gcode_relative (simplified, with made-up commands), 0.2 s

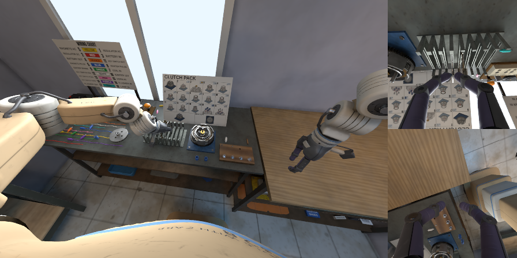R 362 -323 992, 0 0 -100, -92 38 0, 27, tips 0 -22 146, 0 22 146. L 509 225 925, 59 0 -81, 0 100 0, 7, tips 0 12 146, 0 -12 147. Base. Head 8 49. Camera 95 10 1441, 64 9 -76, 14 -99 0

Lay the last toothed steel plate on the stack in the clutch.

T1 G91 G1 X0.0 Y0.0 Z0.0 A0.0 B0.0 C0.0 S27.6
T2 G91 G1 X6.4 Y-0.8 Z-9.8
